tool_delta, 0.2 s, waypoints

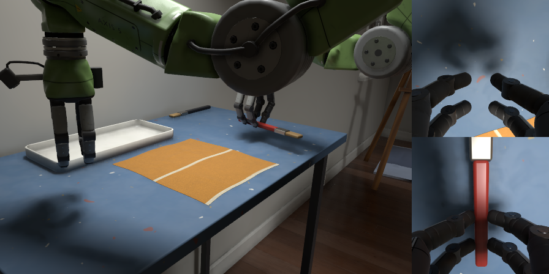R 135 237 907, 0 100 0, -75 0 -66, 12, tips 18 -12 146, 18 15 146, -18 14 146, -18 -13 146. L -202 201 528, 0 100 0, -41 1 91, 21, tips 18 19 147, 18 -18 147, -18 -18 147, -18 18 147. Base. Camera 1148, 1 30 95, 100 -3 0

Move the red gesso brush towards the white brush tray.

R498508501500500495488t500514494i500481492m500481492r500519491 L500500500500500500501t500500500i500500500m500500500r500500500 B500500500
